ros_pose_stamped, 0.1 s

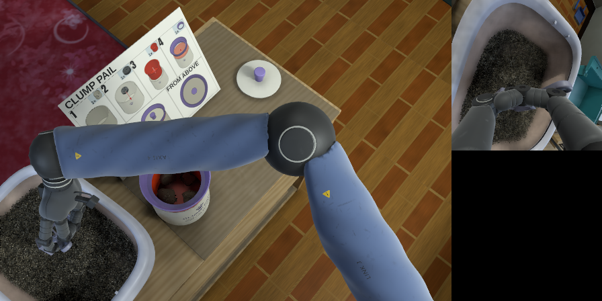R 850 117 171, -27 38 -89, -48 75 46, 0, tips 0 -2 164, 15 -27 117, -15 32 179. Base. Camera 444 -28 1173, 30 -26 -92, -65 -76 0
pose: {position: {x: 0.8501, y: 0.1169, z: 0.1706}, orientation: {x: 0.276, y: -0.931, z: -0.225, w: 0.077}}
gripper: {position: 0.0000}
thumb: {thumb_x: 0.0000, thumb_y: -0.0020, thumb_z: 0.1641}
index: {index_x: 0.0152, index_y: -0.0271, index_z: 0.1170}
middle: {middle_x: -0.0152, middle_y: 0.0322, middle_z: 0.1786}
base: {forward: 0.0000, left: 0.0000, turn_left: 0.000}

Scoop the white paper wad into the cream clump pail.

pose: {position: {x: 0.8497, y: 0.1180, z: 0.1463}, orientation: {x: 0.282, y: -0.934, z: -0.217, w: 0.035}}
thumb: {thumb_x: 0.0000, thumb_y: 0.0028, thumb_z: 0.1620}
index: {index_x: 0.0152, index_y: -0.0277, index_z: 0.1160}
middle: {middle_x: -0.0152, middle_y: 0.0175, middle_z: 0.1744}
base: {forward: 0.0000, left: -0.0001, turn_left: 0.000}
